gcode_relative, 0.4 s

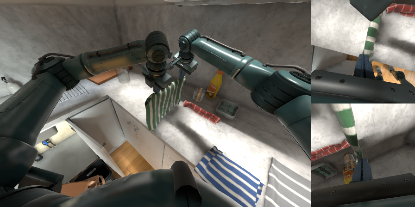R 662 -15 1164, 47 -1 -88, 51 82 26, 1. L 492 94 1163, 37 8 -93, -49 -83 -27, 2. Base. Head 12 42. Camera 111 17 1433, 73 15 -67, 21 -98 0

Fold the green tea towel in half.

T1 G91 G1 X-9.5 Y-11.0 Z-11.1 A0.9 B-0.4 C0.0 S3.1
T2 G91 G1 X-9.4 Y-10.3 Z-11.2 A0.8 B-0.3 C-0.1 S3.2
